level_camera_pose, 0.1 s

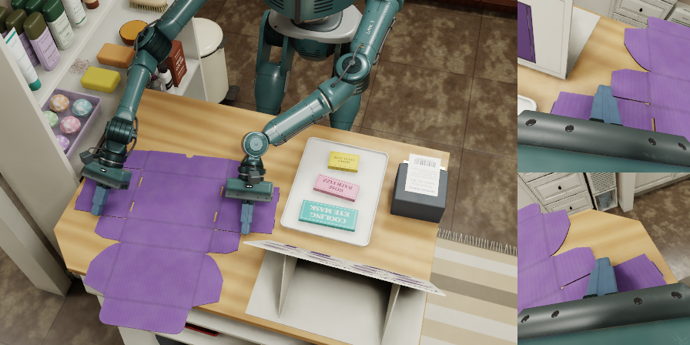R -463 1215 753, -33 61 -72, -91 0 42, 0. L -85 1216 690, -13 61 -79, -99 0 16, 0. Base. Camera 2051, -4 82 58, 100 4 0
R384804438467561428409500542000 L479804422487561421401500516000 B500500500

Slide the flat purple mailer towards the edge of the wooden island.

R385805439467561428409500542000 L479805423487561422401500517000 B465522481
